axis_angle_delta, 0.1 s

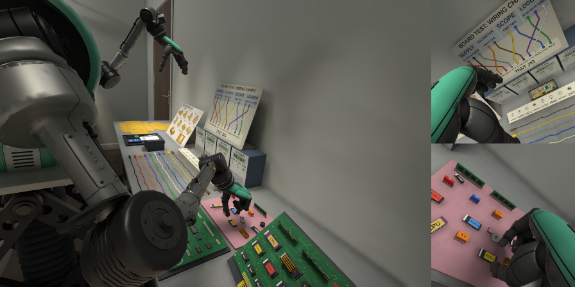R 479 -202 53, -1 -1 -100, 99 -14 -1, 14, tips 15 27 124, 15 67 126, 7 43 75, -10 40 66, -21 39 59. L 451 264 498, 0 0 -100, -100 0 0, 96, tips 15 12 123, 21 -106 124, 4 -106 125, -13 -107 122, -28 -104 102. Base. Camera 79 -610 478, 56 77 -31, 82 -57 9

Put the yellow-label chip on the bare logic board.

right position: 0.2 -0.1 -0.9; rotation: -0.23 -0.97 -0.08 0.4; gripper: 1.4; thumb: 0.0 0.0 0.0; index: 0.0 0.1 0.0; middle: 0.0 0.0 0.0; ring: 0.0 0.0 0.0; little: 0.0 0.0 0.1
left position: -0.1 0.0 0.0
